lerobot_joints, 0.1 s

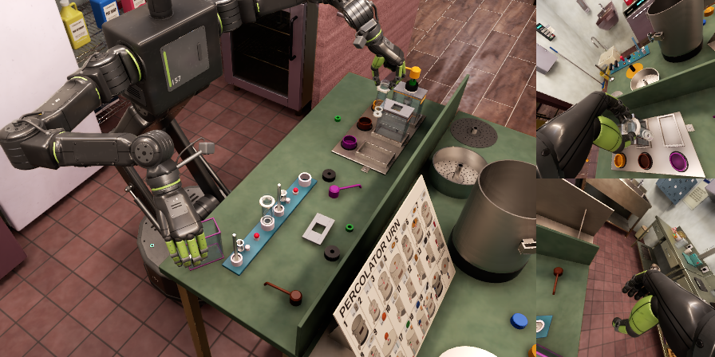R joints 107 67 -96 98 -112 76 -126, 541 -397 265, 1 0 -100, 93 -37 1, 50, tips 15 14 124, 21 79 125, 4 80 125, -12 80 122, -27 82 109. L joints 102 63 -91 100 64 -82 63, 542 367 262, 0 0 -100, -90 -44 0, 22, tips 15 -28 124, 24 -65 126, 6 -65 125, -10 -43 56, -22 -42 51. Torso joints 395. Base. Camera 1033 -721 1066, -45 52 -73, 76 65 -1
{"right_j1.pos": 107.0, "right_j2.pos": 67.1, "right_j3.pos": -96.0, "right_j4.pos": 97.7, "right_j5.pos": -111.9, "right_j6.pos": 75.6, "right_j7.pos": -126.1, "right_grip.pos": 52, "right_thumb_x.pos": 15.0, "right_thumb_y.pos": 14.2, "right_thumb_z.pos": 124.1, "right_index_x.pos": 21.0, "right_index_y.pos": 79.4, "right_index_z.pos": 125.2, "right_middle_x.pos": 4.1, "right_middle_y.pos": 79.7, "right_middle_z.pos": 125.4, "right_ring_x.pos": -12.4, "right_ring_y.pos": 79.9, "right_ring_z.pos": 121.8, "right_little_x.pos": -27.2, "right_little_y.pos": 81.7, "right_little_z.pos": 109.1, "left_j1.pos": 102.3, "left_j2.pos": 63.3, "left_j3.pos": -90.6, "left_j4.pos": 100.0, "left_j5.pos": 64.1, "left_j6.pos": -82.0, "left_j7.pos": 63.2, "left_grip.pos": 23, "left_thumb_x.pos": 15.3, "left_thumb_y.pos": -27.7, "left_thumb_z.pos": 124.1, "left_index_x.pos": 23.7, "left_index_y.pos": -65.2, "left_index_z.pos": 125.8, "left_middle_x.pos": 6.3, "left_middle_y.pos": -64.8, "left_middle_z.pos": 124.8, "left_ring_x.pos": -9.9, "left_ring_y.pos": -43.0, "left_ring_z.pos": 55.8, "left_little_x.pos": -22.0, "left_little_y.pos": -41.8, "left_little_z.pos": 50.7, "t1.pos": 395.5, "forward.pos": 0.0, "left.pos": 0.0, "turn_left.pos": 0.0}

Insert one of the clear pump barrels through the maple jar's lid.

{"right_j1.pos": 106.9, "right_j2.pos": 67.1, "right_j3.pos": -96.1, "right_j4.pos": 97.7, "right_j5.pos": -111.9, "right_j6.pos": 75.5, "right_j7.pos": -126.0, "right_grip.pos": 53, "right_thumb_x.pos": 15.1, "right_thumb_y.pos": 14.8, "right_thumb_z.pos": 124.5, "right_index_x.pos": 20.9, "right_index_y.pos": 79.7, "right_index_z.pos": 125.2, "right_middle_x.pos": 4.0, "right_middle_y.pos": 79.5, "right_middle_z.pos": 125.4, "right_ring_x.pos": -12.5, "right_ring_y.pos": 80.6, "right_ring_z.pos": 121.7, "right_little_x.pos": -27.1, "right_little_y.pos": 81.8, "right_little_z.pos": 109.1, "left_j1.pos": 103.0, "left_j2.pos": 65.2, "left_j3.pos": -90.4, "left_j4.pos": 92.4, "left_j5.pos": 65.7, "left_j6.pos": -78.5, "left_j7.pos": 54.1, "left_grip.pos": 8, "left_thumb_x.pos": 16.1, "left_thumb_y.pos": -38.0, "left_thumb_z.pos": 121.4, "left_index_x.pos": 22.8, "left_index_y.pos": -59.5, "left_index_z.pos": 123.4, "left_middle_x.pos": 6.2, "left_middle_y.pos": -60.1, "left_middle_z.pos": 123.1, "left_ring_x.pos": -10.0, "left_ring_y.pos": -43.2, "left_ring_z.pos": 55.7, "left_little_x.pos": -21.3, "left_little_y.pos": -41.0, "left_little_z.pos": 51.4, "t1.pos": 396.3, "forward.pos": 0.0, "left.pos": -0.2, "turn_left.pos": 0.0}
